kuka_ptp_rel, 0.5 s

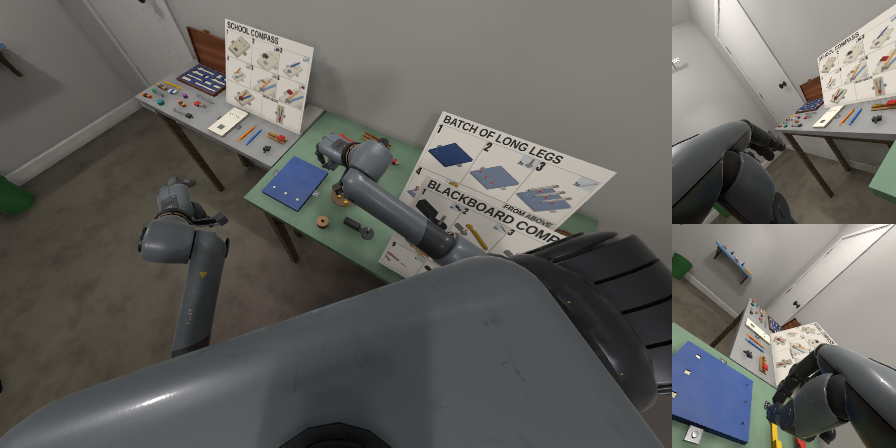R joints 3 30 -29 119 3 -51 19, 566 -142 164, 38 0 -93, 85 40 35, 0, tips 24 42 123, 25 58 124, 6 34 83, -12 31 78. L joints -13 16 -20 124 -24 -55 44, 526 226 173, 42 1 -91, -89 -22 -41, 96, tips 17 13 122, 29 -106 123, 6 -107 125, -18 -107 121. Torso joints 720. Base. Head -18 63. Camera 110 -20 675, 44 -14 -89, -31 -95 0

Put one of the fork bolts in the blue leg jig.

R: PTP_REL {A1 15.33, A2 -16.78, A3 -9.39, A4 -24.14, A5 -15.65, A6 -5.41, A7 6.24}
